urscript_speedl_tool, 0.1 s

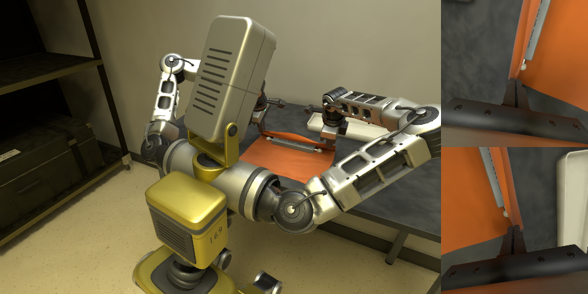R 365 502 781, 18 94 30, 48 -35 81, 2. L 142 500 913, 18 94 30, -48 35 -80, 2. Base. Camera 554, -3 54 84, 100 5 0

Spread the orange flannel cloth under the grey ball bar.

speedl(in_tool([0.004, -0.080, 0.012, -0.33, 0.00, 0.00]), a=5) # right
rq_move(255) # right
speedl(in_tool([-0.001, 0.083, 0.015, 0.33, 0.00, 0.00]), a=5) # left
rq_move(255) # left
set_base([0.000, 0.000, 0.00])
